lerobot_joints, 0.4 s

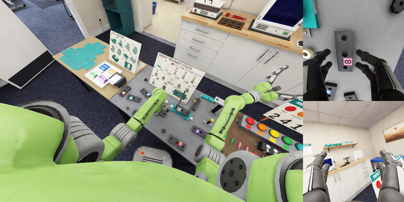R joints 25 -19 59 67 65 44 3, 531 -571 441, 40 -84 37, -84 -50 -21, 126, tips 18 -74 147, 18 74 147, -18 74 147, -18 -74 147. L joints -25 -20 68 44 36 -111 36, 444 29 41, 1 -1 -100, -91 42 -1, 62, tips 19 13 147, 18 -65 147, -18 -66 147, -18 13 146. Torso joints 737. Base. Camera 98 12 807, 49 10 -86, 19 -98 0
{"right_j1.pos": 25.0, "right_j2.pos": -18.8, "right_j3.pos": 58.8, "right_j4.pos": 66.6, "right_j5.pos": 64.6, "right_j6.pos": 43.6, "right_j7.pos": 2.8, "right_grip.pos": 100, "right_thumb_x.pos": 18.4, "right_thumb_y.pos": -73.9, "right_thumb_z.pos": 146.6, "right_index_x.pos": 18.4, "right_index_y.pos": 73.8, "right_index_z.pos": 146.7, "right_middle_x.pos": -18.4, "right_middle_y.pos": 73.8, "right_middle_z.pos": 146.7, "right_ring_x.pos": -18.4, "right_ring_y.pos": -73.8, "right_ring_z.pos": 146.7, "left_j1.pos": -24.8, "left_j2.pos": -20.1, "left_j3.pos": 68.1, "left_j4.pos": 43.8, "left_j5.pos": 36.4, "left_j6.pos": -111.4, "left_j7.pos": 35.9, "left_grip.pos": 49, "left_thumb_x.pos": 18.7, "left_thumb_y.pos": 13.2, "left_thumb_z.pos": 146.7, "left_index_x.pos": 18.4, "left_index_y.pos": -65.1, "left_index_z.pos": 146.5, "left_middle_x.pos": -18.4, "left_middle_y.pos": -65.8, "left_middle_z.pos": 146.6, "left_ring_x.pos": -18.4, "left_ring_y.pos": 12.9, "left_ring_z.pos": 146.3, "t1.pos": 736.9, "forward.pos": 0.0, "left.pos": 0.0, "turn_left.pos": 0.0}

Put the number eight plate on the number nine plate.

{"right_j1.pos": 25.0, "right_j2.pos": -18.8, "right_j3.pos": 58.8, "right_j4.pos": 66.6, "right_j5.pos": 64.6, "right_j6.pos": 43.6, "right_j7.pos": 2.8, "right_grip.pos": 100, "right_thumb_x.pos": 18.4, "right_thumb_y.pos": -73.8, "right_thumb_z.pos": 146.7, "right_index_x.pos": 18.4, "right_index_y.pos": 73.6, "right_index_z.pos": 146.7, "right_middle_x.pos": -18.4, "right_middle_y.pos": 73.6, "right_middle_z.pos": 146.7, "right_ring_x.pos": -18.4, "right_ring_y.pos": -73.6, "right_ring_z.pos": 146.7, "left_j1.pos": -25.0, "left_j2.pos": -18.7, "left_j3.pos": 65.3, "left_j4.pos": 43.1, "left_j5.pos": 34.9, "left_j6.pos": -108.3, "left_j7.pos": 34.6, "left_grip.pos": 49, "left_thumb_x.pos": 18.7, "left_thumb_y.pos": 13.1, "left_thumb_z.pos": 146.7, "left_index_x.pos": 18.4, "left_index_y.pos": -65.5, "left_index_z.pos": 146.4, "left_middle_x.pos": -18.4, "left_middle_y.pos": -65.4, "left_middle_z.pos": 146.5, "left_ring_x.pos": -18.4, "left_ring_y.pos": 13.4, "left_ring_z.pos": 147.1, "t1.pos": 736.9, "forward.pos": 0.1, "left.pos": 0.0, "turn_left.pos": 0.0}
